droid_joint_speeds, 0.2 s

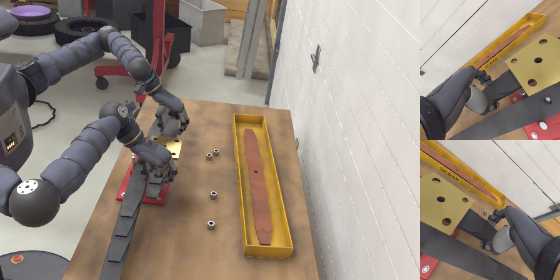R joints 96 29 -83 108 -119 88 -102, 550 -44 159, 2 3 -100, 100 2 2, 43, tips 16 17 125, 25 76 125, 8 75 125, -10 42 56, -22 42 51. L joints 110 57 -100 117 69 -72 66, 544 216 160, 2 -4 -100, -100 -3 -2, 43, tips 14 -17 124, 23 -76 125, 5 -75 125, -10 -43 56, -22 -42 50. Torso joints 595. Base. Camera 731 -982 892, -4 85 -53, 99 10 8

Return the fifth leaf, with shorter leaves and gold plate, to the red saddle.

[0.04, -0.12, 0.01, 0.41, 0.02, 0.29, 0.48, 0.71, 0.000, 0.000, 0.000, 0.000, 0.000, 0.000, 0.000, 0.000, 0.000, 0.000, 0.000, 0.000, 0.000, 0.000, 0.000, 0.06, 0.42, 0.06, 0.49, 0.01, -0.13, 0.03, 0.71, 0.000, 0.000, 0.000, 0.000, 0.000, 0.000, 0.000, 0.000, 0.000, 0.000, 0.000, 0.000, 0.000, 0.000, 0.000, 0.001, 0.000, 0.000, 0.00]
